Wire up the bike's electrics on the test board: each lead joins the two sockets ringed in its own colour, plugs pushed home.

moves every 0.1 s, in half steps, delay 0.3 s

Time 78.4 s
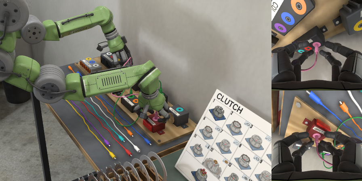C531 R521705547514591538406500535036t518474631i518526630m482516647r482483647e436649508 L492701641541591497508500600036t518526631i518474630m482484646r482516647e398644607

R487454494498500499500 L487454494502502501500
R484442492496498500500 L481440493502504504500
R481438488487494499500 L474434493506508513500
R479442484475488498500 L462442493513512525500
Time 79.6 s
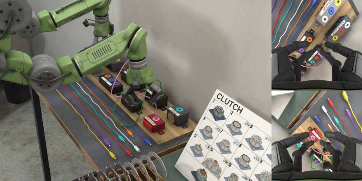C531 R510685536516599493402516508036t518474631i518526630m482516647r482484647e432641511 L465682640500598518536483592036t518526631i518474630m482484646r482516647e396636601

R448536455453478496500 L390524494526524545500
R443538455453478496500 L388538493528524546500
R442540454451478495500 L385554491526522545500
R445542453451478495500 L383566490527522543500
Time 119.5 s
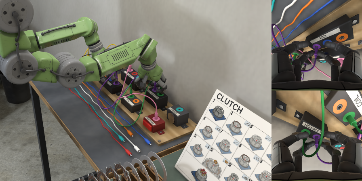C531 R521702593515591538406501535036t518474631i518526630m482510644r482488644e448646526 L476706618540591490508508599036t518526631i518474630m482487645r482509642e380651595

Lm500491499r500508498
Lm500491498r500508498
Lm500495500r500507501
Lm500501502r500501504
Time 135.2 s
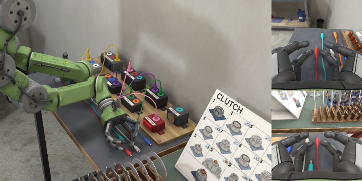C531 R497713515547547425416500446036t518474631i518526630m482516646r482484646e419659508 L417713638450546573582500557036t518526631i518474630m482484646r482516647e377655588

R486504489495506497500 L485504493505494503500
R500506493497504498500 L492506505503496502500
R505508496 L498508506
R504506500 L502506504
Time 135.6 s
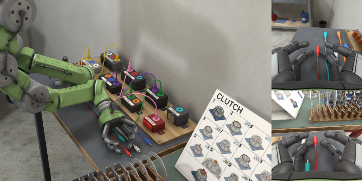C531 R494715514545543422413500450036t518474631i518526630m482516646r482484646e419659508 L415715636445542572579500561036t518526631i518474630m482484646r482516647e379655588

hold
R498502499 L498502499500500500500r500502501
Rm500500501r500499501 Lm500502500
Lm500502500r500503501
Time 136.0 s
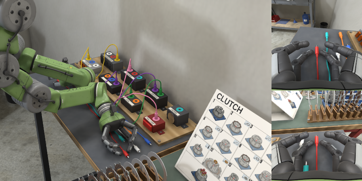C531 R494716513544541420412500452036t518474631i518526630m482516646r482484646e420660510 L414716637443541572578500562036t518526631i518474630m482483647r482515646e381656589

Lm500503500
Rr500499501 Lm500503499r500504501
hold
R501500498 L499500502500496500500
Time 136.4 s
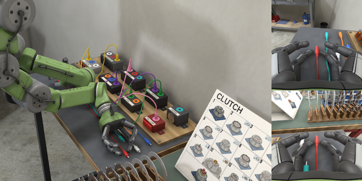C531 R494716513544541420412500452036t518474631i518526630m482516647r482484647e421660510 L414716637443540572578500562036t518526631i518474630m482484647r482516647e382656589

R502500497m500501500r500498500 L501500503500494500500m500499500r500500501
Rm500500499r500500499 Lr500499500
R499502497 L500502500500496500500
Rr500500499
Lr500501500
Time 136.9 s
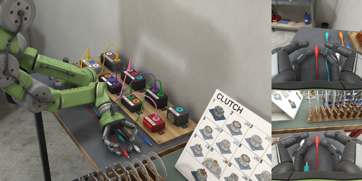C531 R495716513544541420412500452036t518474631i518526630m482516647r482484647e421660510 L415716637441540570577500564036t518526631i518474630m482485646r482516647e383655589

Rm500499500 Lr500502500
Lr500503500
Rm500498501r500500501 Lm500509499r500492499
Lm500518492r500482492
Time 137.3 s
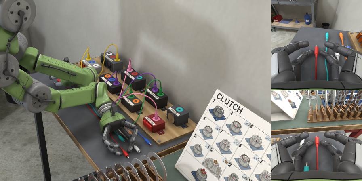C531 R495716513544541420412500452036t518474631i518526630m482516646r482484646e421660510 L415716637440540569576500565036t518526631i518474630m482484646r482516646e384655589

hold
Rm500499501 Lm499512494r499487494
Lm499512494r498488494
Rm500500499 Lr498488495
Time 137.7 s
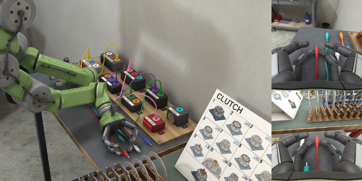C531 R495716513544541420412500452036t518474631i518526630m482516647r482484647e421660510 L415716637440540569576500565036t518526631i518474630m482490645r482512645e384655589

Lr498488495
Rm500501498 Lr497488495
Rm500501498 Lr497488495
Rm500502499 Lr497488495
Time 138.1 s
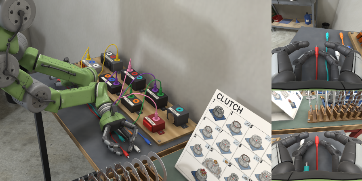C531 R495716513544541420412500452036t518474631i518526630m482516647r482484647e421660510 L415716637440540569576500565036t518526631i518474630m482490645r482512645e384655589

Rm500501501
Rm500500501
Rm500499501r500499500
Rm500491501r500503500
Rm500482492r500518492
hold
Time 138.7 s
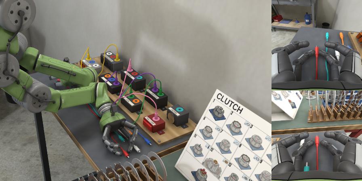C531 R495716513544541420412500452036t518474631i518526630m482517646r482484647e421660510 L415716637440540569576500565036t518526631i518474630m482490645r482512645e384655589

hold
Rm500488494r500513494
hold
hold
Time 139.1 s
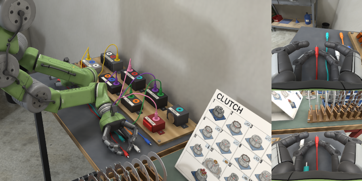C531 R495716513544541420412500452036t518474631i518526630m482511645r482489645e421660510 L415716637440540569576500565036t518526631i518474630m482490645r482512645e384655589

hold
Rm499488495
Rm499488495
hold
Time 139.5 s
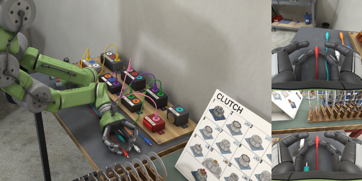C531 R495716513544541420412500452036t518474631i518526630m482512644r482489644e421660510 L415716637440540569576500565036t518526631i518474630m482490645r482512645e384655589

hold
R499490502502500501500 L501490498498500496500
R500476504505500503500 L504478498496500495500
R502460511513500506500 L511460498489500491500
R505450518518500509500 L520450498482500487500
R509452520520500510500 L522452500484500485500
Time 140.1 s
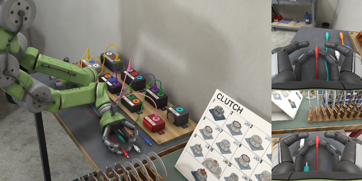C531 R495716513544542420412500452036t518474631i518526630m482512644r482489644e420660510 L415716637440541569576500565036t518526631i518474630m482490645r482512645e383655589

R510464518518500509500 L521464501487500487500
R505480510 L513482501493500493500
R502492504502500501500 L504494500
hold
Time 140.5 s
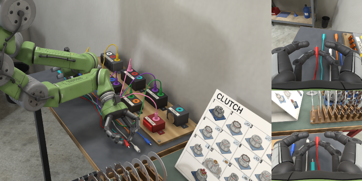C531 R496707517541554426413500451036t518474631i518526630m482512644r482489644e419656508 L419707637445553564576500565036t518526631i518474630m482490645r482512645e380651589

hold
hold
hold
R495494508504502500500 L501492503498498496500
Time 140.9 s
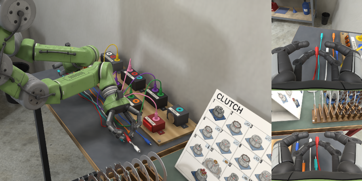C531 R497704518540557429413500451036t518474631i518526630m482512644r482489644e419656508 L421704637447557562576500565036t518526631i518474630m482490645r482512645e380650590

R492484523507504500500 L505480508495496492500
R489470543513506501500 L510466514492492483500e497494505
R485460561522510502500 L515454521489488476500e497492508
R479450581532516501500 L521446527486484470500
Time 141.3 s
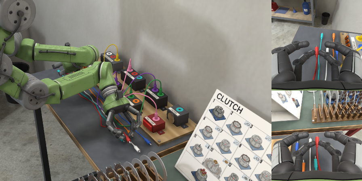C531 R497704519539558429412501452036t518474631i518526630m482512644r482489644e419655508 L421704637447558562576499566036t518526631i518474630m482490645r482512645e380650590

R475448595539520501500 L526442530484482466500
R473448606543522503500 L528442534482482465500
R473450610543522503500 L531444536482484465500
R471454612543522503500 L535448539483482463500
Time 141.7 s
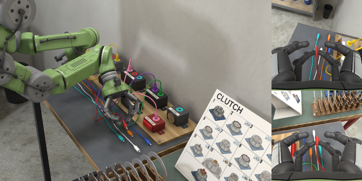C531 R494696532534570437409507459036t518474631i518526630m482512644r482489644e423650513 L425695641453571552569493572036t518526631i518474630m482490645r482512645e379648591

R470460614544522505500 L537454538483482463500
R469464616546522503500 L539462539483482463500
R469468616544522502500 L544472540485482464500
R473474613543520503500 L548484540485482464500
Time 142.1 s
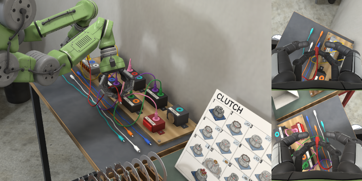C531 R487686557524587457404516478036t518474631i518526630m482512644r482489644e428640521 L432683649469588536555486582036t518526631i518474630m482490645r482512645e382642596

R480478613543520503500 L551498539483484463500
R498488608543520503500 L555508540483484463500
R517498601542520501500 L557514541483482463500
R538508593541518502500 L558516539483482463500
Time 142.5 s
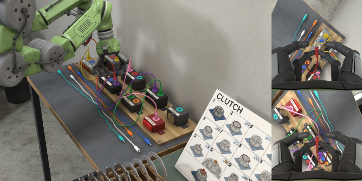C531 R481680583518597483402518499036t518474631i518526630m482512644r482489644e430634529 L443678658490597521539485591036t518526631i518474630m482490645r482512645e387638604

R552514585539516501500 L556518538483482463500
R560518581538518500500 L553520536485482464500
R559522575536518499500 L547524530487486468500
R550532563532514499500 L534534521490488475500
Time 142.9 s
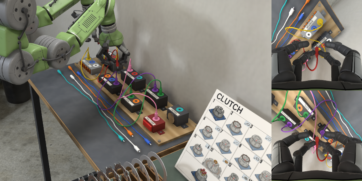C531 R484679606515598510402513518036t518474631i518526630m482512644r482489644e435635536 L456681667515599508523489597036t518526631i518474630m482490645r482512645e391638612

R537542547524510499500 L523544512492492483500
R523548524515506498500 L511548505496496491500
R512550508508502498500 L502546497
R503540499 L499536494
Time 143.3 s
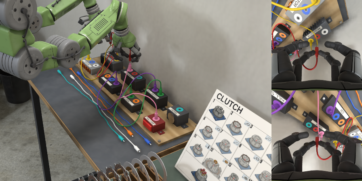C531 R496685624516593532405506532036t518474631i518526630m482512644r482489644e441637541 L467686674537593500510496599036t518526631i518474630m482490645r482512645e392640618

R499526497 L499522494
R499514497 L499510497
hold
hold
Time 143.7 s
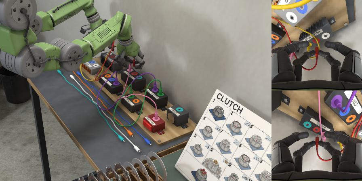C531 R499694628517591538406504534036t518474631i518526630m482512644r482489644e443641542 L469696675540591499508498600036t518526631i518474630m482490644r482512645e391643619

R499500497
hold
hold
hold
R500500496 L500498496
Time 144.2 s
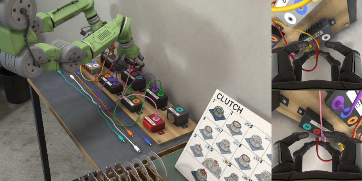C531 R499696628518591538406504534036t518474631i518526630m482512644r482489644e443641541 L469697675540591499508497600036t518526631i518474630m482490644r482512645e391644619

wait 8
R500504500499502502500 L499504497
R500512500500502504500 L499510497498500499500
R501514498 L498512499
R501512498499500502500 L498512499
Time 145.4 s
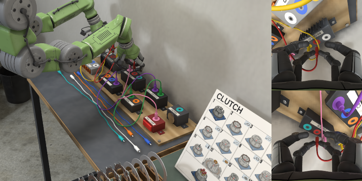C531 R499696628518591538406504534036t518474631i518526630m482512644r482489644e443641541 L469697675540591499508497600036t518526631i518474630m482490644r482512645e391644618

R499510497 L498510496
R498510496 L498508496
R498508496 L499508497
R499508497 L499508497
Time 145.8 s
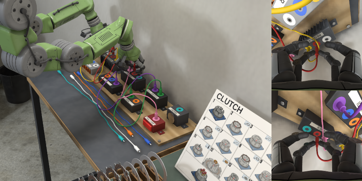C531 R500699628516592537406502535036t518474631i518526630m482512644r482489644e444641542 L469700675541591498508498600036t518526631i518474630m482490644r482512645e391644619

R499510497 L498510496
R499510497 L499510497
hold
hold
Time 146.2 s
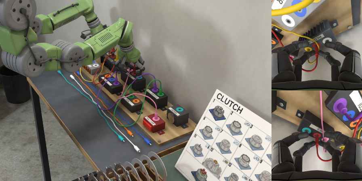C531 R499701628516591537406502535036t518474631i518526630m482512644r482489644e444642542 L469701675541591499508498600036t518526631i518474630m482490644r482512645e391645619

hold
R498512496 L498510496
R498514496 L498512496
R498516496 L498514496
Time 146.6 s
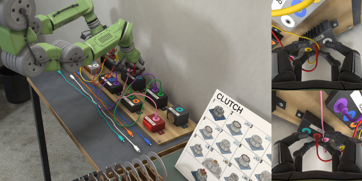C531 R499701628516591538406502535036t518474631i518526630m482512644r482490644e444642542 L469702675542591499508498600036t518526631i518474630m482490644r482512645e391645619

R498516496 L497516498
R498516496 L497516498
hold
L498514496
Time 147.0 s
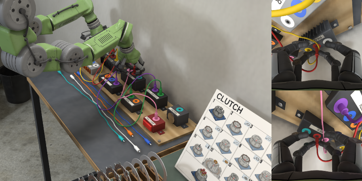C531 R499702628516591538406502535036t518474631i518526630m482512644r482490644e444642542 L469702675542591499508498600036t518526631i518474630m482490644r482512644e391645619

hold
hold
Rm500508500r500491499
Rm500509499r500492498
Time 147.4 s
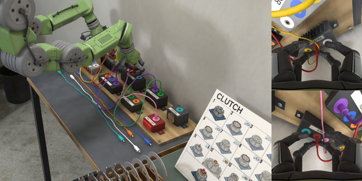C531 R499702628516591538406502535036t518474631i518526630m482512644r482490644e444642542 L469703675542591499508497600036t518526631i518474630m482490644r482512644e391645619

Rm500509498r500492498
Rm500505501r500493501
Rm500500503r500498503
Rm500496503r500503503
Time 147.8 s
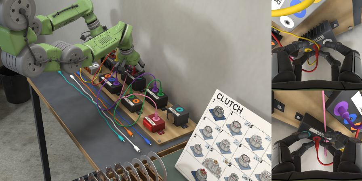C531 R499704628516592537406502535036t518474631i518526630m482517643r482484642e444643542 L469703675542591499508497600036t518526631i518474630m482490643r482512644e391646619

Rm500497503r500504503
hold
hold
hold
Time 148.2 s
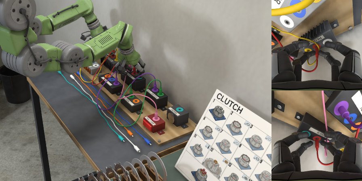C531 R499704628516592537406502535036t518474631i518526630m482517645r482482645e444642542 L469703675542591499508497600036t518526631i518474630m482490643r482512644e391646619

hold
R500502500
hold
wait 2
Lm500491499r500508500
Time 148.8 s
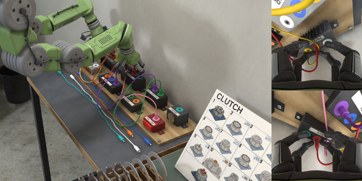C531 R499704628516592537406502535036t518474631i518526630m482516647r482484646e444642542 L469703675542591499508497600036t518526631i518474630m482490643r482512644e391646619

Lm500492498r500509499
Lm500492498r500509498
Lm500493501r500506500
R499498497 Lm500498503r500499502
Lm500503503r500496503
